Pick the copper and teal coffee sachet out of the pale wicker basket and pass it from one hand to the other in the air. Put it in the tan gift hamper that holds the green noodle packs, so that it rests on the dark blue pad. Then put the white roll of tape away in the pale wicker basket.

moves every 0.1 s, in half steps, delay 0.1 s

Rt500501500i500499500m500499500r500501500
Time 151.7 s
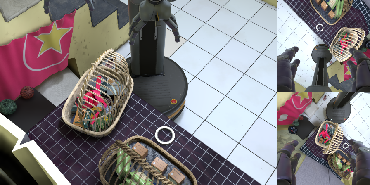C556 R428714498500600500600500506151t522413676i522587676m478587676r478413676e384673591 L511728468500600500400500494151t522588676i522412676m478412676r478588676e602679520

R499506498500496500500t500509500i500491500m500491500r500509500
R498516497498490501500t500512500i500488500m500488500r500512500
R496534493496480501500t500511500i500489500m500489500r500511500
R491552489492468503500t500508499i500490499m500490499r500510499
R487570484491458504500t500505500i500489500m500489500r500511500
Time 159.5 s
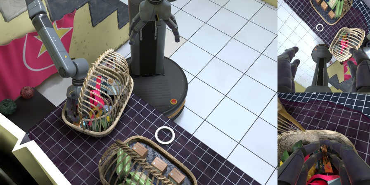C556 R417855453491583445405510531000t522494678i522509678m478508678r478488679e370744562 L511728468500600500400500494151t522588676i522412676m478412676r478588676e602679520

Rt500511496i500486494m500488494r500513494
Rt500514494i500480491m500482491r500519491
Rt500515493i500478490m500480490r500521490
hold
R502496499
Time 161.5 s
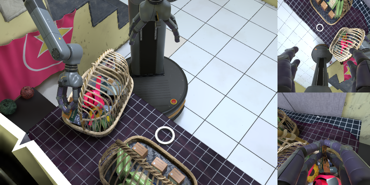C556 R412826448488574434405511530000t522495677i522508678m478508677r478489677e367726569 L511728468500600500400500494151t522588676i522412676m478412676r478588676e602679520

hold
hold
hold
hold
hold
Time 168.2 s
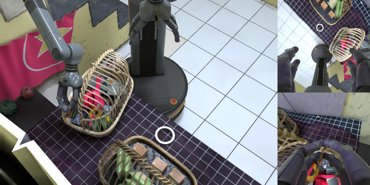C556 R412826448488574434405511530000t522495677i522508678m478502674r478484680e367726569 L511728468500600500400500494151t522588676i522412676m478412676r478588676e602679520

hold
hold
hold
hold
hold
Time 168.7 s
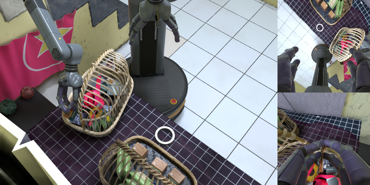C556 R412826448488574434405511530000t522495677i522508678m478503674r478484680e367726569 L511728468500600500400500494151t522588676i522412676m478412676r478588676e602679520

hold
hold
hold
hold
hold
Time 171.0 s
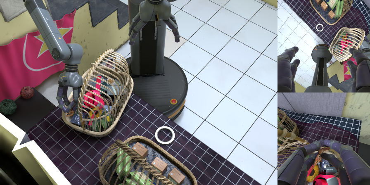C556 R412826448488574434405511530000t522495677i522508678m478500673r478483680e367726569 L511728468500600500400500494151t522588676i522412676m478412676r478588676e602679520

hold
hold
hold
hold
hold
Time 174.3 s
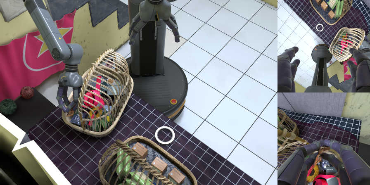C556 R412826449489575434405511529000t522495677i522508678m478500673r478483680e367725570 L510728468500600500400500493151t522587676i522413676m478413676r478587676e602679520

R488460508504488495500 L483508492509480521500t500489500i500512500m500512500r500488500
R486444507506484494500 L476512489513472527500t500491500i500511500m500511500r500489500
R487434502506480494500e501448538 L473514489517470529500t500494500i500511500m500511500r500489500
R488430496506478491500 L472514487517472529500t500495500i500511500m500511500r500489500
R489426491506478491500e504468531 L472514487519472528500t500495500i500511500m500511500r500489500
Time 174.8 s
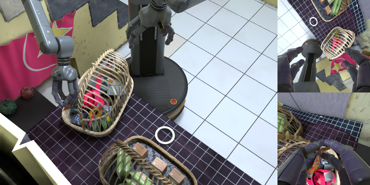C556 R410813450501578437403514517000t522495677i522508678m478500672r478483680e368712578 L504731466477597509406481470121t522571676i522431676m478431676r478569676e607687517

R493426483506476491500e501486523 L471514488522472529500t500493500i500511500m500511500r500489500
R499424477507474488500 L471514488523472528500t500492500i500511500m500511500r500489500
R504418471506468487500 L469518487527470530500t500491500i500511500m500511500r500489500
R513410465506464484500 L464522486534468533500t500491500i500512500m500512500r500488500
R519406463505460482500 L463522484537468533500t500491500i500512500m500512500r500488500
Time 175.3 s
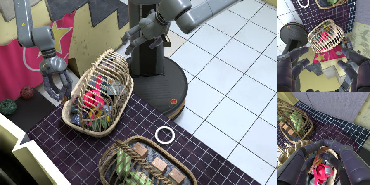C556 R410791445523580445403524494000t522495677i522508678m478500672r478482680e367713580 L494735463449584520426469441094t522560676i522448676m478448676r478552676e611700514

R524406467504458481500 L462522482539470534500t500491500i500512500m500512500r500488500
R526408478503458479500 L461522485544472533500t500491500i500512500m500512500r500488500
R527412487503458479500 L461522485545474532500t500489500i500512500m500512500r500488500e507564493
R527418497500458478500 L461522485545476532500t500488500i500506500m500506500r500489500e499564491
R526422507499458477500 L460522486547480531500t500488500i500506500m500506500r500494500e493574490
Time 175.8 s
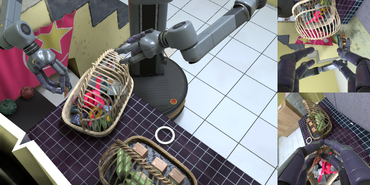C556 R418766439556574463419541459000t522495677i522508678m478500672r478482680e367725568 L482740459421554530454481413061t522545676i522465676m478465676r478535676e612717511

R527426516499458477500 L460524486549484530500t500488500i500504500m500504500r500496500e486580490
R526432521498458475500 L458522487550486529500t500497499i500507499m500507499r500494499e480582492
R525440527497460473500 L458524487552488528500t500498500i500502500m500502500r500499500
R526442531496460472500 L458524487552492528500t500496499i500505499m500505499r500496499
R527448533496462472500 L456524488553496529500t500488497i500513496m500513496r500488496
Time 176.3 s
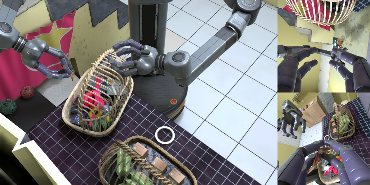C556 R425746446581557488451554432000t522495677i522508678m478500672r478482680e370733556 L471744455408515536467515407044t522534676i522471676m478471676r478528676e605739508

R528456532496464472500 L456522488553498529500t500496500i500499500m500499500r500502500
R526462528495468474500 L459522489549500527500
R524470522494474477500 L462520489543502524500
R520480516498482482500 L469514494532504519500
R514488510499488488500 L482508498522502514500
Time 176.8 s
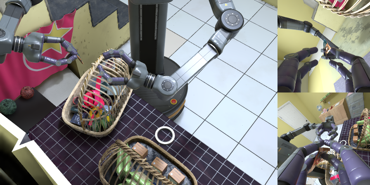C556 R432735454593536511487557419000t522495677i522508678m478500673r478483680e373739549 L460749452409477535459546422038t522529676i522472676m478472676r478529676e591757508

R509494506498494494500 L492504498512500507500
hold
hold
L501500502500500500500
hold
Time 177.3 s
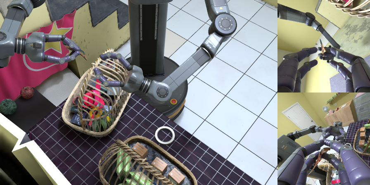C556 R434734455593533514492557418000t522495677i522508678m478501673r478483680e374740549 L458749451410471533456550425039t522529676i522471676m478471676r478529676e589759509

hold
hold
hold
hold
hold
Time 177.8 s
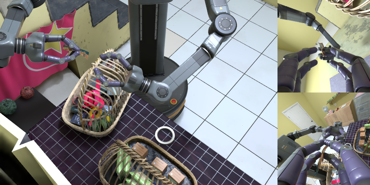C556 R434734455593533514492557418000t522495677i522508678m478502674r478483680e374740549 L458750451410471533456550426039t522529676i522471676m478471676r478529676e589759509

hold
hold
Rm500487494
hold
hold
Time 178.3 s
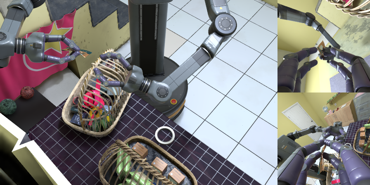C556 R434734455593533514492557418000t522495677i522508678m478502674r478484680e374740549 L458750451410471533456550426039t522529676i522471676m478471676r478529676e589759509

hold
hold
hold
hold
hold
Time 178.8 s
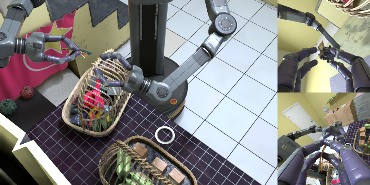C556 R434734455593533514492557418000t522495677i522508678m478501674r478483680e374740549 L458750451410471533456550426039t522529676i522471676m478471676r478529676e589759509

hold
hold
hold
hold
hold
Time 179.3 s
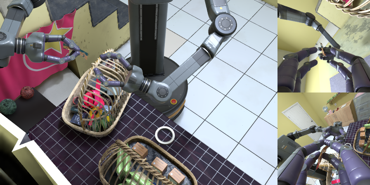C556 R434734455593533514492557418000t522495677i522508678m478501673r478483680e374740549 L458750451410471533456550426039t522529676i522471676m478471676r478529676e589759509

hold
hold
hold
hold
hold
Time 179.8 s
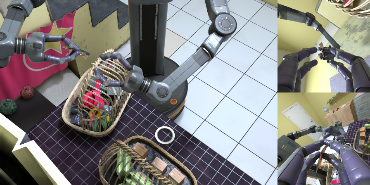C556 R434734455593533514492557418000t522495677i522508678m478501673r478483680e374740549 L458750451410471533456550426039t522529676i522471676m478471676r478529676e589759509

hold
hold
hold
hold
hold
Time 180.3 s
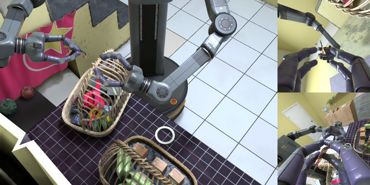C556 R434734455593533514492557418000t522495677i522508678m478501673r478483680e374740549 L458750451410471533456550426039t522529676i522471676m478471676r478529676e589759509

hold
hold
hold
hold
hold
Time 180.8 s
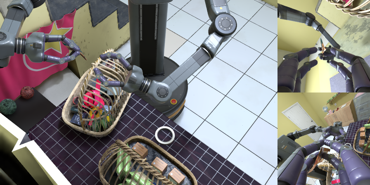C556 R434734455593533514492557418000t522495677i522508678m478501673r478483680e374740549 L458750451410471533456550426039t522529676i522471676m478471676r478529676e589759509

hold
hold
hold
hold
hold
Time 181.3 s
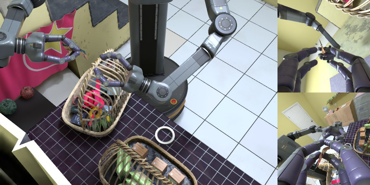C556 R434734455593533514492557418000t522495677i522508678m478501674r478483680e374740549 L458750451410471533456550426039t522529676i522471676m478471676r478529676e589759509

L499500503501500502500
L497502509511496505500
L491506518522492512500e519536521
R501498502 L485510532535486520500
L480514542545482525500
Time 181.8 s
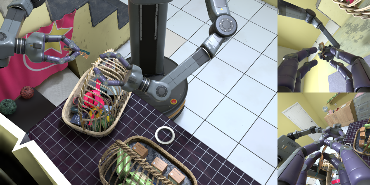C556 R434734455593533514492557418000t522495677i522508678m478502674r478483680e374740548 L457750453411462526456556430039t522529676i522471676m478471676r478529676e592767513

L479516545551480526500
L478512543551482526500e499596578
L473504535544484523500e483580569
L467496527534486518500
L462482511519492511500
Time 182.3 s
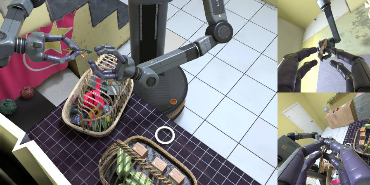C556 R434733455593533514492557418000t522495677i522508678m478502674r478484680e374740548 L450752463421439490451572450039t522529676i522471676m478471676r478529676e590790532

L458470499508496504500
L464470493
L475478495
L486488497
hold
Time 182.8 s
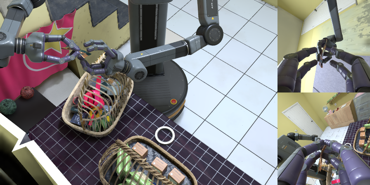C556 R434734455593533514492557418000t522495677i522508678m478501673r478483680e374740549 L441746463423437485450573453039t522529676i522471676m478471676r478529676e582792531

hold
hold
hold
hold
Lt500495500i500505500m500505500r500495500
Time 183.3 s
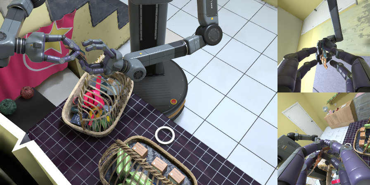C556 R434734455593533514492557418000t522495677i522508678m478501673r478483680e374740549 L441746462423438485450573453039t522529676i522471676m478471676r478529676e582792531

hold
Lt500495500
Lt500495500i500505500m500505500r500495500
Lt500495500i500505500m500505500r500496500
Lt500495500r500496500
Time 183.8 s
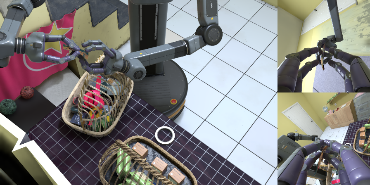C556 R434734455593533514492557418000t522495677i522508678m478502674r478483680e374740549 L441746462423438485450573453026t522522676i522477676m478477676r478523676e582792531

Lt500495500i500505500m500505500r500495500
Lt500495500i500505500m500505500
Lt500495500i500505500r500496500
Lt500495500i500505500m500505500r500495500
Lt500495500i500505500m500505500
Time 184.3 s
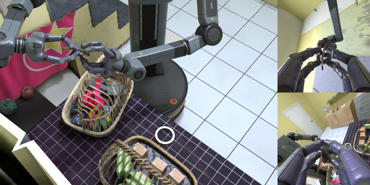C556 R434734455593533514492557418000t522495677i522508678m478502674r478484680e374740549 L441746462423438485450573453011t522514676i522484676m478484676r478517676e582792531

Lt500495500i500505500m500505500r500495500
Lt500495500i500505500m500505500r500495500
Lt500495500i500505500m500505500r500495500
Lt500495500i500505500m500505500r500495500
Lt500495500i500505500m500506500r500495500
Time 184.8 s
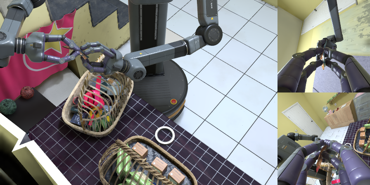C556 R434734455593533514492557418000t522495677i522508678m478503675r478484679e374740549 L441746462423438485450573453000t522507676i522490676m478490676r478511676e582792531

Lt500495500i500506500m500506500r500494500
Li500508499m500507499r500493499
Lt500496498i500505498m500505498r500495498
Lt500491496i500512495m500511495r500488495
Lt500487494i500517492m500517492r500482492
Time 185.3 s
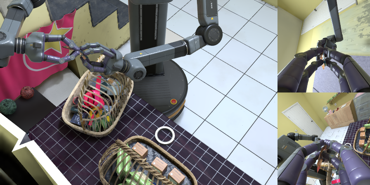C556 R434733455593533514492557418000t522495677i522508678m478504675r478485679e374740549 L441746462423438485450573453000t522506677i522491678m478492678r478512678e582792531

Lt500485493i500521490m500520491r500478490
hold
hold
hold
hold
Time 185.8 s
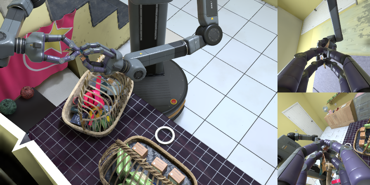C556 R434733455593533514492557418000t522495677i522508678m478506677r478487678e374740549 L441746462423438484450573453000t522505677i522491678m478492677r478512678e582792531

hold
hold
hold
hold
hold
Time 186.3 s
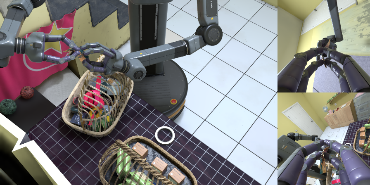C556 R434733455593533514492557418000t522495677i522508678m478503674r478485679e374740549 L441746462423438485450573453000t522505677i522491678m478492677r478512678e582792531

hold
hold
hold
Rm500489496
hold
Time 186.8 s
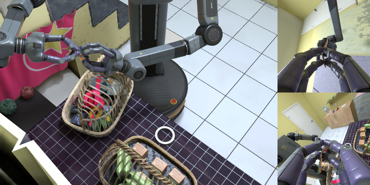C556 R434733455593533514492557418000t522495677i522508678m478500672r478483680e374740549 L441746462423438485450573453000t522505677i522491678m478492678r478512678e582792531

hold
hold
hold
hold
Rm500484492
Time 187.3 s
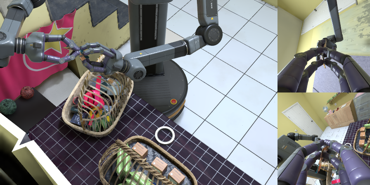C556 R434733455593533514492557418000t522495677i522508678m478506676r478486678e374740549 L441746462423438485450573453000t522505677i522491678m478492678r478512678e582792531

hold
Rm500482491
hold
Rr500521491
hold
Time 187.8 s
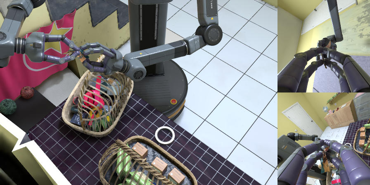C556 R434733455593533514492557418000t522495677i522508678m478508677r478488677e374740549 L441746462423438485450573453000t522505677i522491678m478492678r478512678e582792531

hold
hold
hold
hold
hold
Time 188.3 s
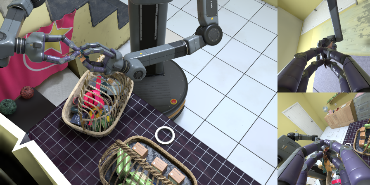C556 R434733455593533514492557418000t522495677i522508678m478509678r478489677e374740549 L441746462423438485450573453000t522505677i522491678m478492678r478512678e582792531

hold
hold
hold
hold
hold
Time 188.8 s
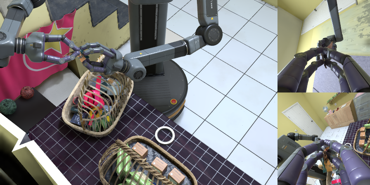C556 R434733455593533514492557418000t522495677i522508678m478509677r478489677e374740549 L441746462423438485450573453000t522505677i522491678m478492678r478512678e582792531

hold
hold
hold
hold
hold
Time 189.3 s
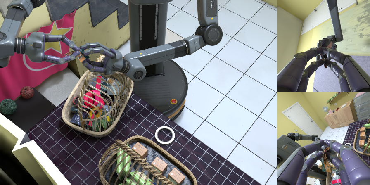C556 R434733455593533514492557418000t522495677i522508678m478508677r478489677e374740549 L441746462423438485450573453000t522505677i522491678m478491678r478512678e582792531

hold
Rt500512493i500480490m500483492r500518491
Rt500500496i500494494m500496496r500506495
Rt500488499i500512498m500514499r500490498
Rt500476500i500521499m500522500r500483499
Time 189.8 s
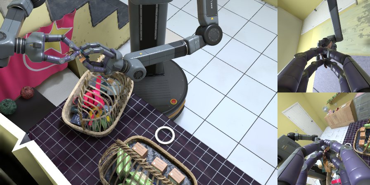C556 R434733455593533514492557418000t522493676i522508676m478507675r478487677e374740549 L441746462423438485450573453000t522505677i522491678m478491678r478512678e582792531

Rt500479500i500521500m500524501r500480500
Rt500487500m500515501r500487501
Rm500505500r500495500
Ri500502500
L503500501
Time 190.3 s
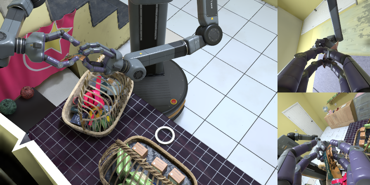C556 R434734455593533514492557418039t522471676i522529676m478530676r478470676e374740549 L441746462423438485450573453000t522505677i522491678m478491678r478512678e582792531

L507500496
L515502490
Rr500501500 L528504481m500521490
L545512470501498497500
L563520458499494491500
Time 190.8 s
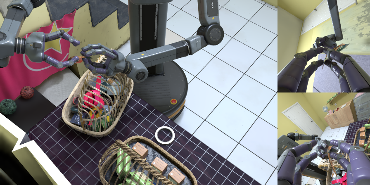C556 R434734455593533514492557418040t522471676i522529676m478530676r478470676e374740549 L445747459423438484450573453000t522505677i522491678m478491678r478512678e587790531

L578528451497488481500
L587536447494482470500
L594544447493476461500
L598550449492474455500
L598552449492476452500
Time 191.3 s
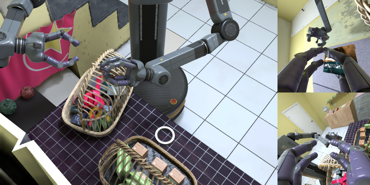C556 R434734455593533514492557418040t522471676i522529676m478530676r478471676e374740549 L468757445413459473479580444000t522505677i522491678m478492678r478511678e609784534

L597552447491478451500
L595554448492482448500
L593558448492484445500
L592558446489486445500
L589562446491488443500e545398482
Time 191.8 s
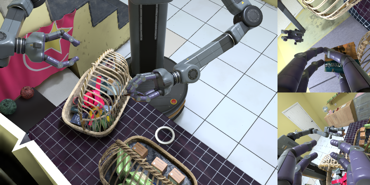C556 R434733455593533514492557418040t522471676i522529676m478530676r478471676e374740549 L494774430409500458529573438000t522505677i522491678m478492678r478510677e630763534

L584564446493492442500e529400476
L576566445494494444500e512400468
L568572443494496444500e494402458
L555578439496500443500e469412446
L543584438498502443500e448416436
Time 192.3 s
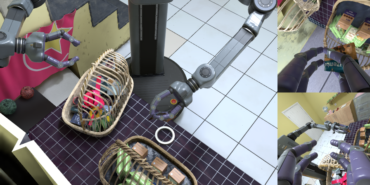C556 R434733455593533514492557418040t522471676i522529676m478530676r478471676e374740549 L515795415423540450564543436000t522505677i522491678m478490679r478508676e631739525

L526580442501502447500e430416431
L514570452501502454500
L504546466501502468500
L498528482501502480500
L497510492
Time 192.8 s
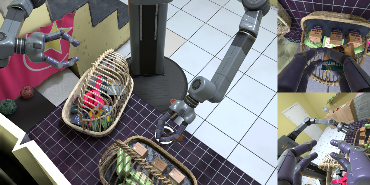C556 R434734455593533514492557418040t522471676i522529676m478530676r478471676e374740548 L521813401443566451574515435000t522505677i522491678m478487680r478507675e616726512

hold
hold
L498500501
hold
hold
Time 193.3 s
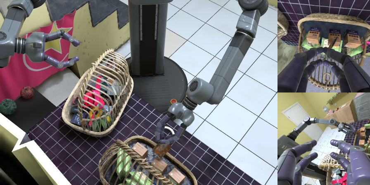C556 R434734455593533514492557418040t522471676i522529676m478530676r478471676e374740548 L521814401445567451574513434000t522505677i522491678m478487680r478506675e615725511

hold
hold
hold
hold
hold
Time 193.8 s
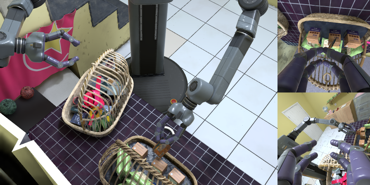C556 R434733455593533514492557418040t522471676i522529676m478530676r478471676e374740549 L520814401445567451574513434000t522505677i522491678m478487680r478507675e615725511

hold
hold
hold
hold
hold
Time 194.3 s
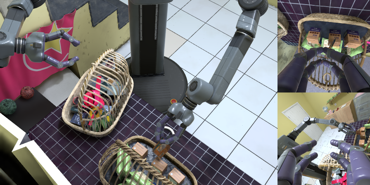C556 R434733455593533514492557418040t522471676i522529676m478530676r478471676e374740549 L520814401445567451574513434000t522505677i522491678m478487680r478506675e615725511

hold
hold
hold
hold
hold
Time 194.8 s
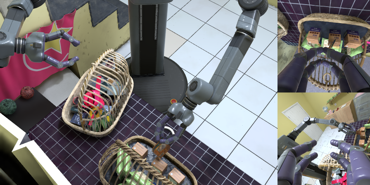C556 R434733455593533514492557418040t522471676i522529676m478530676r478471676e374740549 L520814401445567451574513434000t522505677i522491678m478486680r478505674e615725511

hold
hold
Lr500488496
Lm500529486
hold
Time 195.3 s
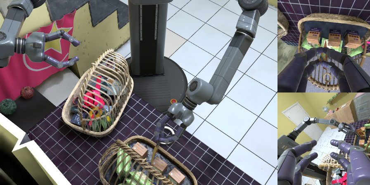C556 R434733455593533514492557418040t522471676i522529676m478530676r478471676e374740549 L520814401445567451574513434000t522505677i522491678m478483681r478500671e615725511

hold
hold
hold
hold
Lr500492498
